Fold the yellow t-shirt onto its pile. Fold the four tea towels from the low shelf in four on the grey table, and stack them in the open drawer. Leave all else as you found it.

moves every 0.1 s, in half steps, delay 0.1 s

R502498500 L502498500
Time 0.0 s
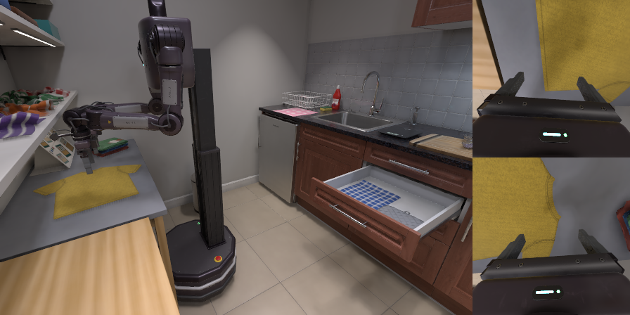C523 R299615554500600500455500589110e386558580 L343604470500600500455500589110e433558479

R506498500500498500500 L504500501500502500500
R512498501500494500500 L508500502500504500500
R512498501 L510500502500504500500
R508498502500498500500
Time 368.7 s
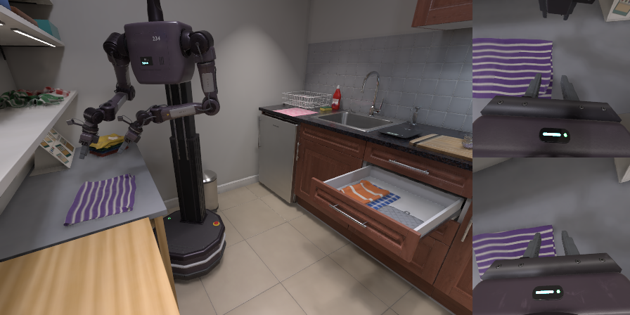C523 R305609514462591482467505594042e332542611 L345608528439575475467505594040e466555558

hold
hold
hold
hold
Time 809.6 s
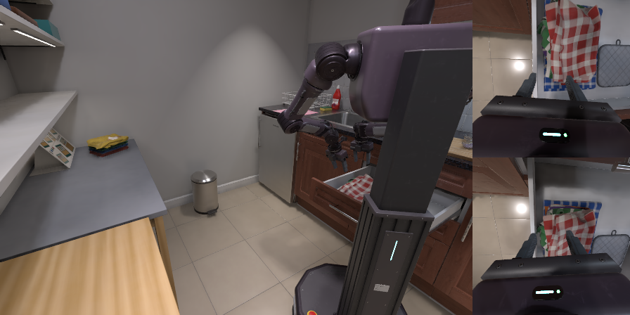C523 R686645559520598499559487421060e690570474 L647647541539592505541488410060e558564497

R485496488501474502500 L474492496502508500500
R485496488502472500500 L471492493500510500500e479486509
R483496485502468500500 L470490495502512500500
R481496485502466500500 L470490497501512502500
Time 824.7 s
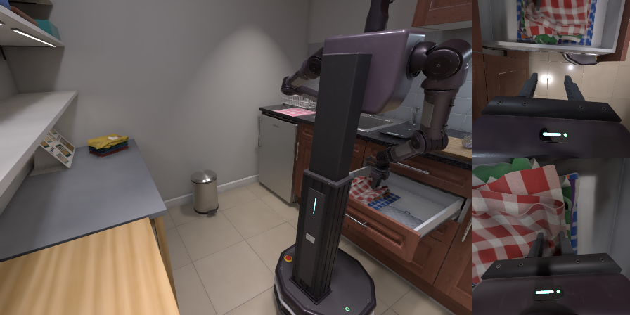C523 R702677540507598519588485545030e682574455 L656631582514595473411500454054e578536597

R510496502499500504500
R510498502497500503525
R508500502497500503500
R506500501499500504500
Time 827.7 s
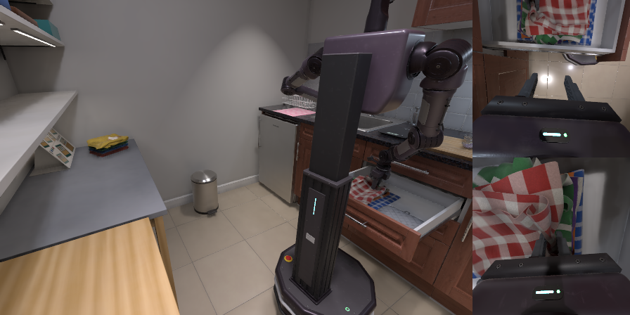C523 R701678539497599514589497546016e683573461 L656631582514595473411500454054e578536597

R493498494502500500494
R495498495
R497496495500500500495
R497496497500500500495
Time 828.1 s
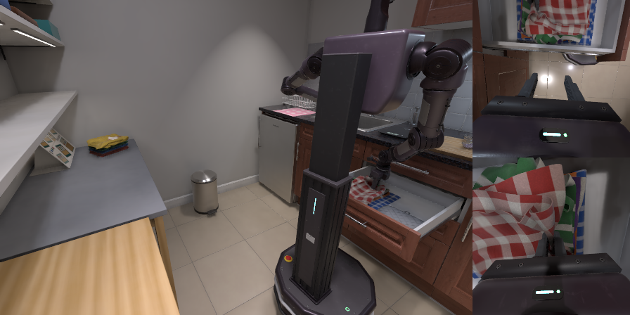C523 R700677539496599514589497546006e683573459 L656631582514595473411500454054e578536597

R497498495
R499498498
hold
R500500498500500500490
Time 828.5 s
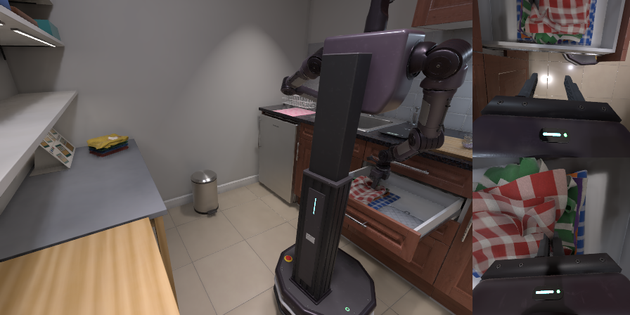C523 R699677539496599514589497546006e682574458 L656631582514595473411500454054e578536597

hold
hold
R499498498
R499492498
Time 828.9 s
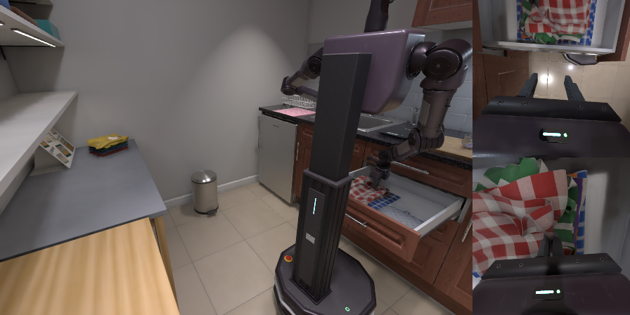C523 R699677539496599514589497546005e682574459 L656631582514595473411500454054e578536597

R497484495
R495480495
R495478497
R497476497
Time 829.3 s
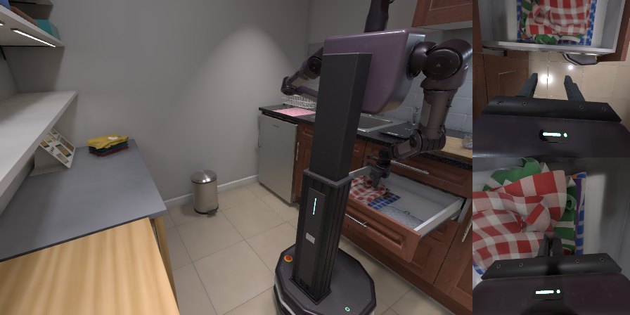C523 R699674538496599514589497546005e682574456 L656631582514595473411500454054e578536597

R495476497
R497480497
R499484498
R499490498
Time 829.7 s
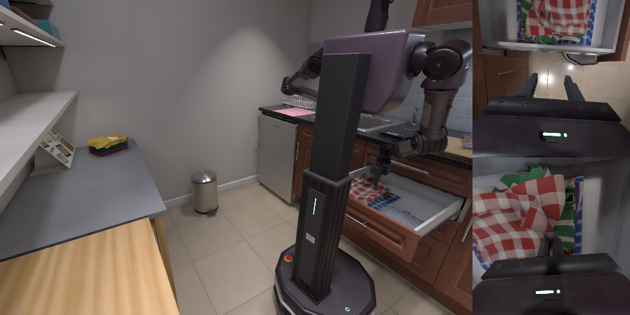C523 R698669538496599514589497546005e681575453 L656631582514595473411500454054e578536597

hold
hold
hold
R497492495
R493484494
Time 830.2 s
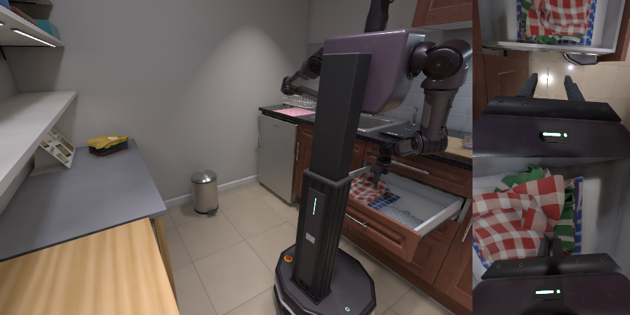C523 R698668538496599514589497546005e681575452 L656631582514595473411500454054e578536597

R491476494502500500500
R491472496
R489470493502500500500
R489470493
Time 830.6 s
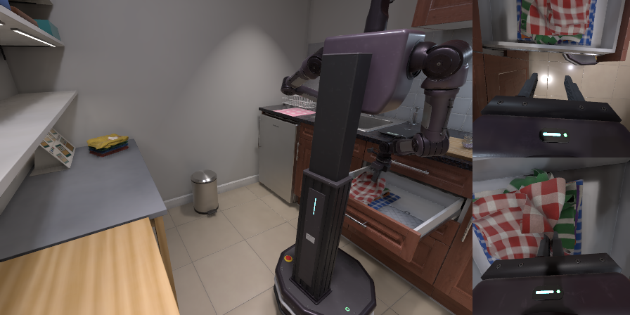C523 R696663537496599515589496546005e679576449 L656631582514595473411500454054e578536597

R490470491501500502500
R489470493
R489470493502500500500
R489472493502500500500
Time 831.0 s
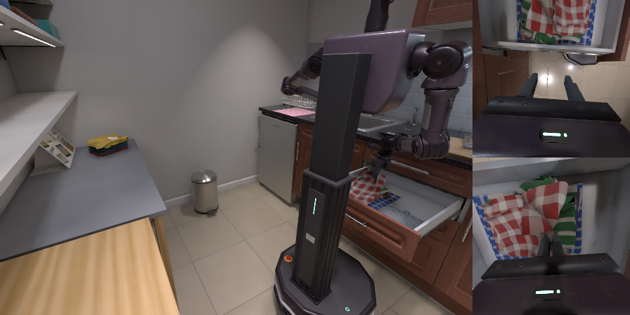C523 R694656536495599516589497546005e677577445 L656631582514595473411500454054e578536597

R493478494
R495484495
hold
hold
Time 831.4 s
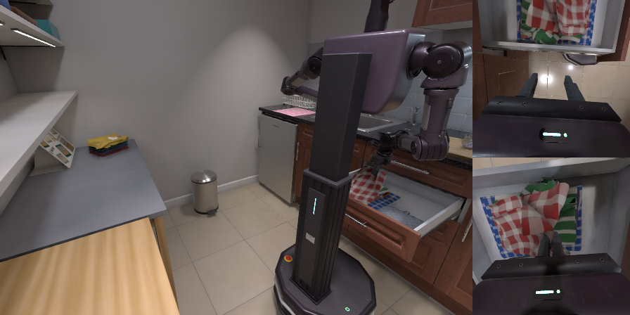C523 R692652535495598517589496546005e675578443 L656631582514595473411500454054e578536597

hold
hold
R499498498
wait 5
Re518496502
R500498500502500500500e538492504
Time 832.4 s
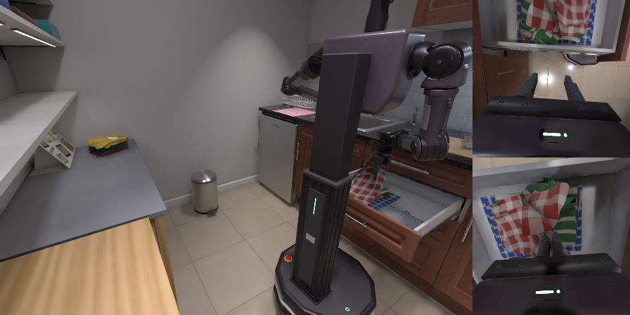C523 R692652535495599517589497546005e674578443 L656631582514595473411500454054e578536597

Re550488506
Re553486509
Re555482510
Re557478512
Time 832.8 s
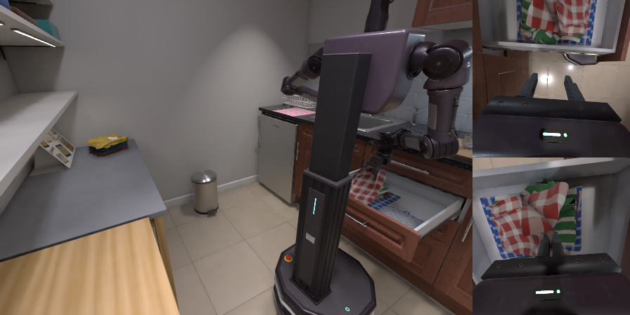C523 R692652535495598517589496546005e684575444 L656631582514595473411500454054e578536597

Re556476514
Re554474516
Re553470518
R499498498e552468521
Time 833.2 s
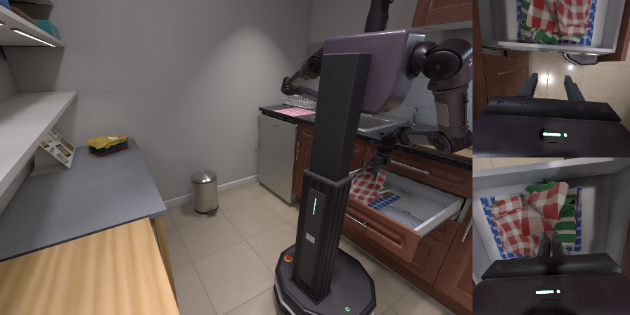C523 R692652535495598517589496546005e697570446 L656631582514595473411500454054e578536597

Re548466522
Re545464526
Re545462528
Re540460531
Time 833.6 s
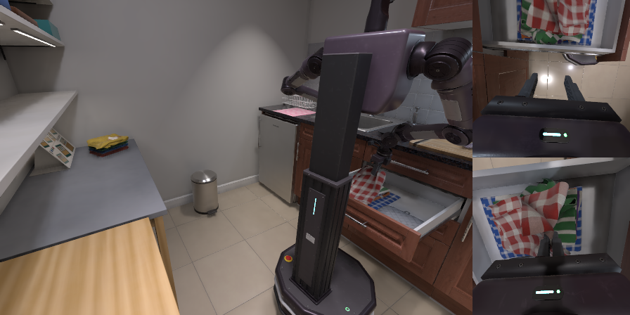C523 R692652535495598517589496546005e708563450 L656631582514595473411500454054e578536597

Re535458532
Re532458535
Re530456536
Re526456537
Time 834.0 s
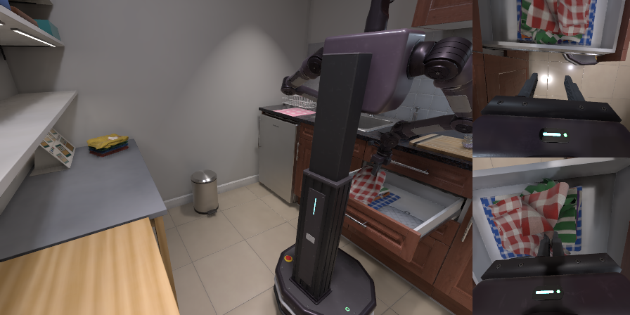C523 R692652535495598517589496546005e716553456 L656631582514595473411500454054e578536597

R497494495
R493490494
R493486494500500502500
R491482494e506492501
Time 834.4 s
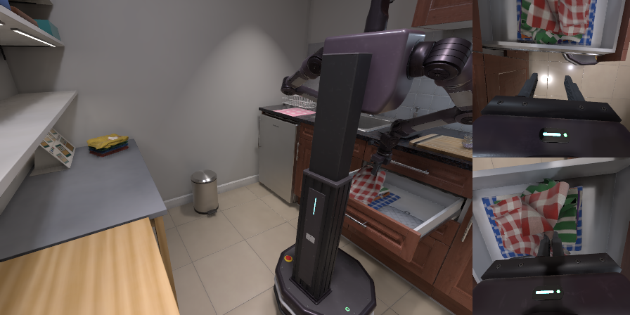C523 R692651535495598517589496546005e720547460 L656631582514595473411500454054e578536597

R487478493e508490500
R488476491501500502500
R486470490
R482466489
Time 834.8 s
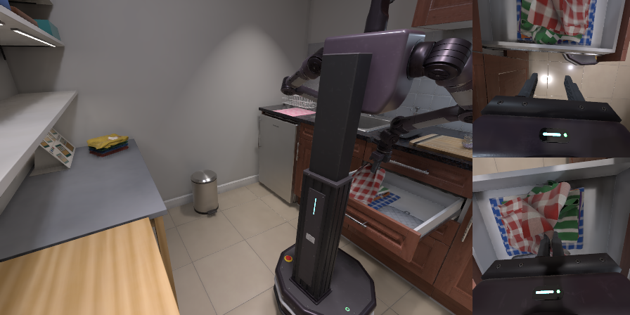C523 R690647533494598517589498546005e722546459 L656631582514595473411500454054e578536597

R481464487500500502500
R481460485501500504500
R481458485
R484458483501500502500
